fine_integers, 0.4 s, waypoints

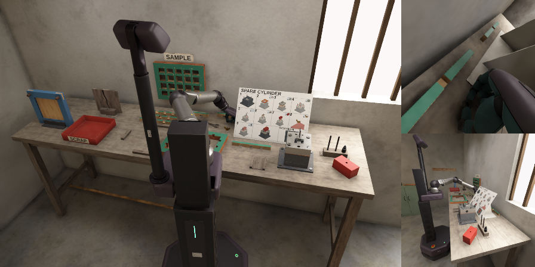R 677 -143 -4, 0 0 -100, -1 -100 0, 6, tips 17 30 107, 18 58 108, 6 44 71, -10 40 62, -21 39 56. Base. Camera -972 -184 1055, 81 13 -57, 12 -99 -5
67669,-14316,-425,-31407,153,-44,611,1707,2969,10672,1838,5794,10755,615,4366,7070,-1002,3994,6223,-2115,3941,5641,0,0,0

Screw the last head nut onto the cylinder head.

67076,-13596,1413,-31389,434,5,271,1708,3139,10558,1941,5361,10552,617,4370,6564,-998,4093,5844,-2048,4085,5309,16,11,-1
